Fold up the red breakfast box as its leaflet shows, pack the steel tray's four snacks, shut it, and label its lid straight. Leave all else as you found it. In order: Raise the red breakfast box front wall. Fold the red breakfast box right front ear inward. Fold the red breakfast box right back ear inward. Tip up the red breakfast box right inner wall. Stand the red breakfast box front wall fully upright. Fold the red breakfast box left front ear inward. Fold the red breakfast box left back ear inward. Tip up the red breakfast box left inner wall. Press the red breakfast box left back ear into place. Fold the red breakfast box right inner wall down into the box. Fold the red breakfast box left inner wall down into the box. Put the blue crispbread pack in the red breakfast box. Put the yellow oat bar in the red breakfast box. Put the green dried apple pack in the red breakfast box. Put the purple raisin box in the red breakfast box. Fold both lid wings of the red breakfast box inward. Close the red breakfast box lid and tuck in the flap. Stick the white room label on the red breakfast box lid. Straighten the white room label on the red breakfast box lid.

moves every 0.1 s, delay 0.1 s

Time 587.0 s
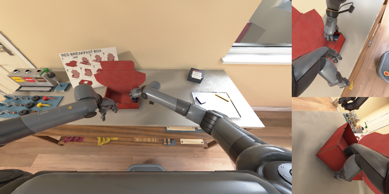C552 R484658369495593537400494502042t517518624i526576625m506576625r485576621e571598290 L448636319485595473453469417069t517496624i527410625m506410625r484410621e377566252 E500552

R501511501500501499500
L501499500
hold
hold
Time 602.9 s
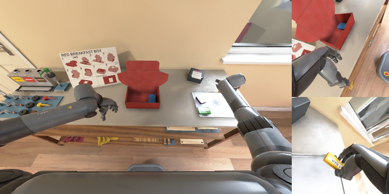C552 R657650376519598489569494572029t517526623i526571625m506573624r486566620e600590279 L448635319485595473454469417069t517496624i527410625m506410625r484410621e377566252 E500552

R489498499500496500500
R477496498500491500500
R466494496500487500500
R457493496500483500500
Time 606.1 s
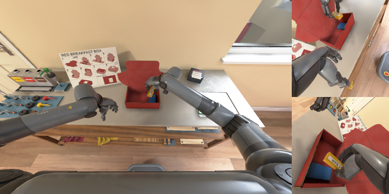C552 R509634369502598522407494536029t517526623i526571625m506573624r486566620e589595285 L448635319485595473454469417069t517496624i527410625m506410625r484410621e377566252 E500552

R455500503500482501500
R456502503500483501500
R466510502500487500500
R477519501500491500500
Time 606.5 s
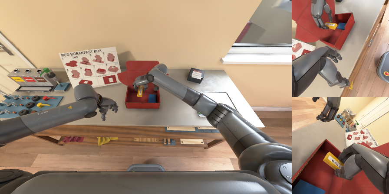C552 R489635370496598521401494509029t517526623i526571625m506573624r486566620e575591294 L448635319485595473454469417069t517496624i527410625m506410625r484410621e377566252 E500552

R490527501500495500500
R497532500
R501534499
R500531499
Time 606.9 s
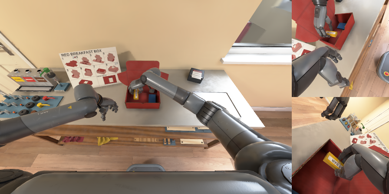C552 R483646371495598520400495500029t517526623i526571625m506573624r486566620e566592296 L448635319485595473454469417069t517496624i527410625m506410625r484410621e377566252 E500552

R500526500t503509498
R500520499
R501516500
R501513499
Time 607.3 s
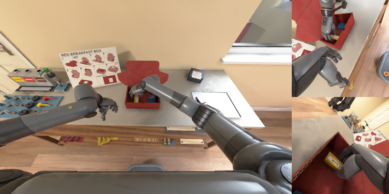C552 R483657370495598521400495501029t518526623i526571625m506573624r486566620e563594294 L448635319485595473454469417069t517496624i527410625m506410625r484410621e377566252 E500552

R500507500
R500502500
hold
Rt500509498
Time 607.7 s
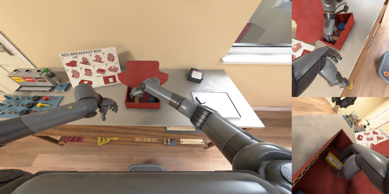C552 R483661370495598521400495501029t518526623i526571625m506573624r486566620e561595294 L448635319485595473454469417069t517496624i527410625m506410625r484410621e377566252 E500552

Rt500507499i500495499m500498500
Rt500502500i500498500m500499500
Rt501500500i500501500m500501500
Rt501499500i500502500m500502500r500502500
Rt500498500i500502500m500502500r500503500
Rm500502500
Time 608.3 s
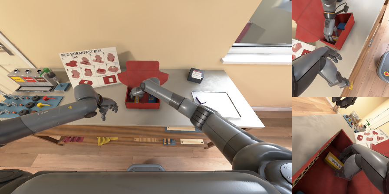C552 R483661370495598521400495501032t518525624i526573625m506574624r486567620e561595294 L448635319485595473454469417069t517496624i527410625m506410625r484410621e377566252 E500552

Rt500499500i500501500m500501500
Rt500498500m500499500r500502500
R500499500t500496500i500501500m500499500r500505500
R500495500t499495500i500501500m500500501r499506500
R500487500m500501500
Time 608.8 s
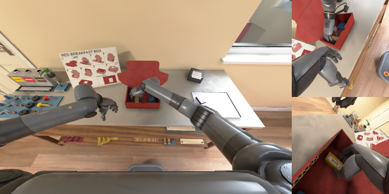C552 R483661370495598521400495501036t518522624i526575625m506574624r485571620e561595294 L448635319485595473454469417069t517496624i527410625m506410625r484410621e377566252 E500552

R500474500t499497500i500502500m500502500r500503501
R501462500
R502456500t500498500r500501500
R504456499t500498500i500501500m500502500r500502500e516487506
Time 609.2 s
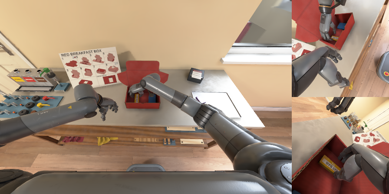C552 R483651370495598521400495501042t517518624i526576625m506576625r485576621e565593295 L448635319485595473454469417069t517496624i527410625m506410625r484410621e377566252 E500552

R513468497499500500500t500498500i500501500
R524481495t500498500i500502500m500502500r500502500
R537492492498500500500t500496500i500503500m500503500r500503500
R547496489497500500500t500498500m500502500r500502500
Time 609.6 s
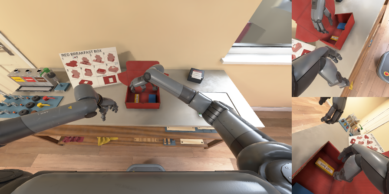C552 R489637369495598520400495501045t517516624i526577625m506578625r485578621e574590295 L448636319485595473454469417069t517496624i527410625m506410625r484410621e378566252 E500552

R553499487497500499500t500495500i500505500m500504500r500505500
R553499488497500499500t500498500i500502500m500502500r500502500
R553499488497500499500t500494500i501505500m500505500r500505500
R552499488497499500500t500498500i500502500m500502500r500502500
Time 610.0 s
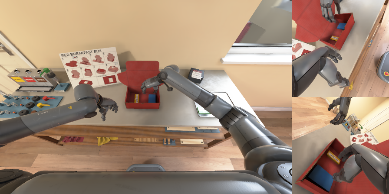C552 R510635364496598517400495501053t517512624i527582625m506582625r484582621e590590288 L448636319485595473454469417069t517496624i527410625m506410625r484410621e377566252 E500552

R553499488496499500500t500494500i501506500m500506500r499506500
R553500488496500499500t500498500i500502500m500502500r500502500
R553501488497500499500t500493500i501506500m500506500r499506500
R552503488497500499500t500497500i500502500m500503500r500502500
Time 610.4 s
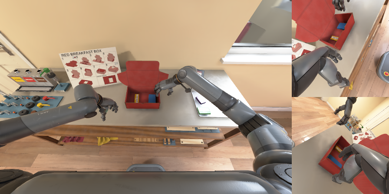C552 R530635360496599513400496501061t517508624i527586625m506586625r484586621e603588279 L448636319485595473454469417069t517496624i527410625m506410625r484410621e377566252 E500552

R553505488497500499500t500493500i501506500m500507500r499506500e522488481
R552507488497500499500t500497500i500503500m500503500r500503500
R552508488497500499500t500494500i501506500m500506500r499507500
R552509488497500499500t500497500i500503500m500503500r500504500
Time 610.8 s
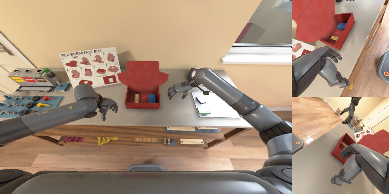C552 R556637354497600509400497501074t516502624i528592625m506592625r483592621e613584270 L448636319485595473454469417069t517496624i527410625m506410625r484410621e377566252 E500552

R552510489497500499500t500494500i501506500m500506500r499506500
R551510488497500499500t500497500i500503500m500503500r500503500
R552510488497500499500t500494500i501505500m500506500r500505500
R552510488497500499500m500504500
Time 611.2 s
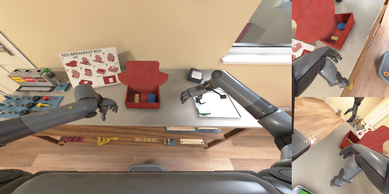C552 R576641349498600506400498501084t516497624i528597625m506597625r483597621e617581263 L448636319485595473454469417069t517496624i527410625m506410625r484410621e377566252 E500552

R550510489497499499500t501495499i500505499m500505500r500505500
R547509490t501498500
R536507492498500500500t501497499i500503499m500503500r500503500
R524505494
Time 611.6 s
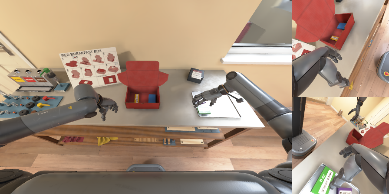C552 R600645344499600502400499500095t517491623i529602625m506603625r482603621e619579261 L448636319485595473454469417069t517496624i527410625m506410625r484410621e377566252 E500552

R511502497499500499500t500499500
hold
hold
hold
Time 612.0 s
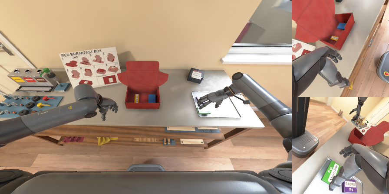C552 R607647342499600500400499500096t517489623i529604624m506604625r482604621e619579261 L448636319485595473454469417069t517496624i527410625m506410625r484410621e377566252 E500552

R501509500e499500503
R503518501
R503522501
R502522501
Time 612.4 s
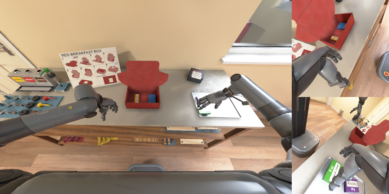C552 R607651342499600500400499500096t517489623i529604624m506604625r482604621e618580263 L448636319485595473454469417069t517496624i527410625m506410625r484410621e377566252 E500552

R501520500
R501516500
R505509500
R509503500
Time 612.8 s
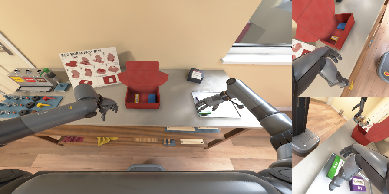C552 R608659342499600500400499500096t517489623i529604624m506604625r482604621e615583265 L448636319485595473454469417069t517496624i527410625m506410625r484410621e377566252 E500552

R511500500
R512499500
R512500500
R511500499
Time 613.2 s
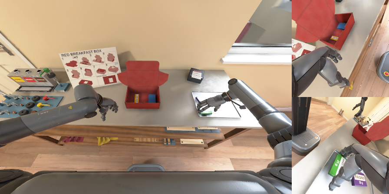C552 R612660342499600500400499500096t517489623i529604624m506604625r482604621e615583267 L448636319485595473454469417069t517496624i527410625m506410625r484410621e377566252 E500552

hold
R502499500
hold
hold
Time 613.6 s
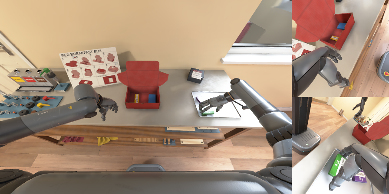C552 R615660342499600500400499500096t517489623i529604624m506604625r482604621e614583268 L448636319485595473454469417069t517496624i527410625m506410625r484410621e377566252 E500552

R500504500
R500507500t500503501i500497501m500498500r500498500
R500506500t500505501i500496501m500499500r500497500
Rt500508502i500494502m500498500
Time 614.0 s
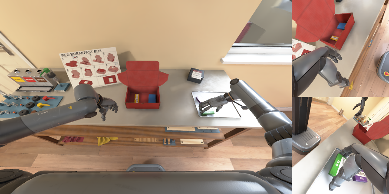C552 R615661342499600500400499500096t517489623i529604624m506604625r482604621e614583268 L448636319485595473454469417069t517496624i527410625m506410625r484410621e377566252 E500552

Rt500510502i500494501m500498500
Rt500501500i500498500r500498500
Ri500502499m500500499r500496500
Rt500502500i500501500m500499500
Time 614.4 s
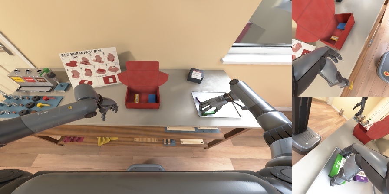C552 R615662342499600500400499500086t517498625i528598626m506602625r483601621e613584269 L448636319485595473454469417069t517496624i527410625m506410625r484410621e377566252 E500552

Rt500509501i500497501m500497500r500499500
Rt500511501i500495501r500498500
Ri500495501r500499500
Rm500498500
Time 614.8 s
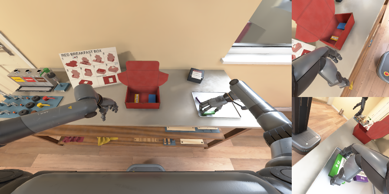C552 R615662342499600500400499500082t517500625i528598626m506599624r483599621e613584268 L448636319485595473454469417069t517496624i527410625m506410625r484410621e377566252 E500552

R500499500i500495501r500498500
R500496500
R500487500
R500478500r500497501
R500475500t500508500
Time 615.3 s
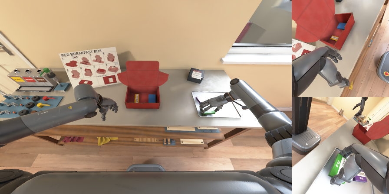C552 R615660342499600500400499500081t517500624i528598626m506599624r483599621e614583267 L448636319485595473454469417069t517496624i527410625m506410625r484410621e377566252 E500552

R500477500
R500486499i500495500m500498500r500498500
Ri500494500m500497500r500499500
R500500500t500509501
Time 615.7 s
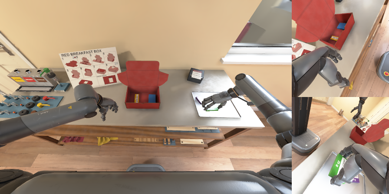C552 R615651342500600500400500500081t517500624i528597626m506599624r483598621e617580265 L448636319485595473454469417069t517496624i527410625m506410625r484410621e377566252 E500552

Rt500510501i500494501m500497501r500498500
R498500501500501500500
R490498502500504500500
R480495504500507500500e506497491
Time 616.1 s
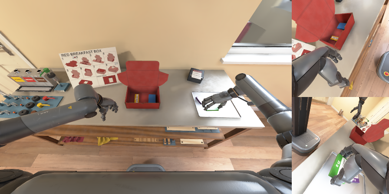C552 R615651343499600500400499501080t517500624i528596625m506598625r483598621e617580265 L448636319485595473454469417069t517496624i527410625m506410625r484410621e377566252 E500552

R467491507500512500500e508496486
R458489509500516500500e507497485
R453488510500518500500
R452488511500518500500 L500500500
